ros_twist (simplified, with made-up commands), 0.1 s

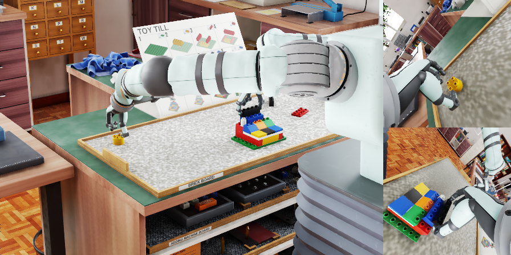R 504 -20 86, -2 -2 -100, -4 100 -2, 43, tips 13 1 100, 12 76 100, 5 38 52. L 668 324 34, 0 0 -100, -100 -3 0, 29, tips 13 -11 91, 13 -68 91, 6 -36 62. Camera -785 1135 723, 75 -55 -37, -59 -81 1

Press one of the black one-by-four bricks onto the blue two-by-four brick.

right_twist: {linear: {x: 0.000, y: -0.001, z: 0.011}, angular: {x: 0.00, y: 0.00, z: 0.00}}
right_gripper: {position: 0.047}
right_thumb: {thumb_x: 0.004, thumb_y: -0.035, thumb_z: 0.012}
right_index: {index_x: 0.004, index_y: 0.032, index_z: 0.018}
right_middle: {middle_x: 0.000, middle_y: 0.000, middle_z: 0.013}
left_twist: {linear: {x: 0.000, y: 0.000, z: 0.000}, angular: {x: 0.00, y: 0.00, z: 0.00}}
left_gripper: {position: 0.029}
left_thumb: {thumb_x: 0.000, thumb_y: 0.000, thumb_z: 0.000}
left_index: {index_x: 0.000, index_y: 0.000, index_z: 0.000}
left_middle: {middle_x: 0.000, middle_y: 0.000, middle_z: 0.000}
